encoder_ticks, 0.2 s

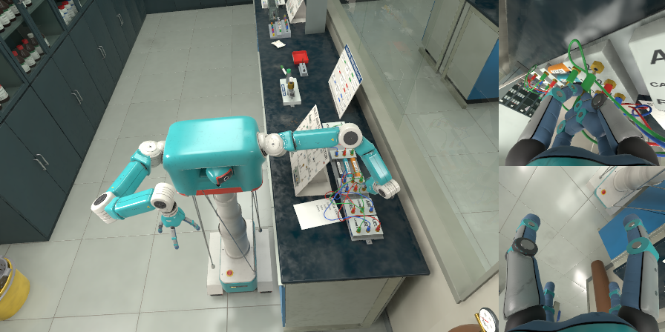R joints 86 40 -46 103 99 -115 -7, 401 -120 1176, 0 0 -100, 0 100 0, 126, tips 0 -73 123, 72 0 123, 0 72 123, -72 0 123. L joints 53 103 -112 73 -67 85 -22, 66 718 939, -70 -14 -70, 69 12 -72, 0, tips 0 -18 96, 8 0 124, 0 17 67, -7 0 124. Torso joints 501. Base. Camera 1050 222 2226, -67 -5 -74, 3 100 -8
3030,2504,1521,3220,3179,742,1966,126,0,-73,123,72,0,123,0,72,123,-72,0,123,2656,3223,778,2876,1289,3018,1798,0,0,-18,96,8,0,124,0,17,67,-7,0,124,501,0,0,2048

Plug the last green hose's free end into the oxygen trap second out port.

3030,2504,1521,3220,3179,742,1966,126,0,-73,123,72,0,123,0,72,123,-72,0,123,2656,3220,779,2869,1290,3020,1796,0,0,-23,85,-2,0,119,0,17,78,3,0,118,501,0,0,2048
